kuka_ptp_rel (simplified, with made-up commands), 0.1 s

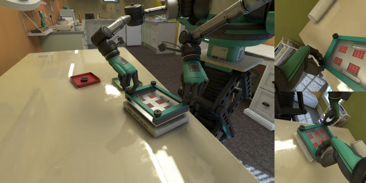R joints 83 36 -93 74 -59 73 94, 490 -103 95, 1 -1 -100, -43 90 -1, 16, tips 15 32 124, 23 63 125, 5 62 124, -10 43 56, -22 42 51. L joints 110 19 -124 122 -107 92 -23, 364 90 94, -1 1 -100, -59 -81 0, 16, tips 15 -31 124, 23 -63 125, 6 -62 124, -10 -43 56, -22 -41 51. Torso joints 301. Base. Camera 780 372 380, -51 -72 -47, -82 58 1

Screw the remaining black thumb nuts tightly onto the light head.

R: PTP_REL {A1 0.93, A2 3.73, A3 -1.68, A4 5.94, A5 -3.68, A6 -7.97, A7 12.52}
R: GRIP(1.6)
L: PTP_REL {A1 2.24, A2 2.29, A3 -2.77, A4 3.47, A5 -6.58, A6 -4.92, A7 -7.48}
L: GRIP(1.5)
